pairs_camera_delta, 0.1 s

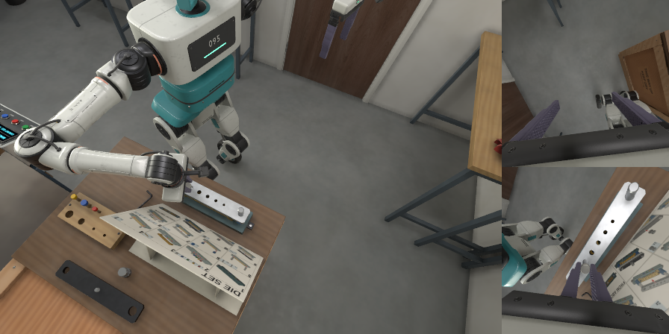R -209 61 828, -2 22 98, -6 97 -22, 22. L 294 -433 890, -4 48 88, -64 66 -38, 128. Base. Camera 910, 4 -48 -88

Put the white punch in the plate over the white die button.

R: position x=+0 y=-1 z=+0 rotation rx=-2.3 ry=+0.0 rz=-0.1 grip=-22 | L: position x=+0 y=+0 z=+0 | base forward=+0 left=+0 turn_left=+0.0
